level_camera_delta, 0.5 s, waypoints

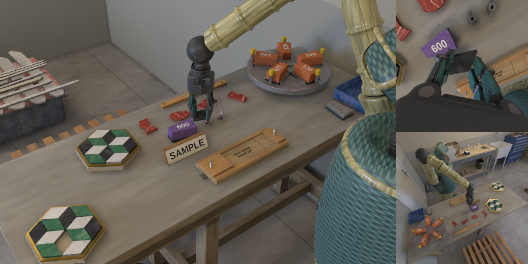R 10 915 1285, 2 100 0, 97 -2 -23, 42. Base. Camera 1039, 0 62 79, 100 0 0

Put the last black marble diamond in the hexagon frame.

R413500458500490501495 B500500501
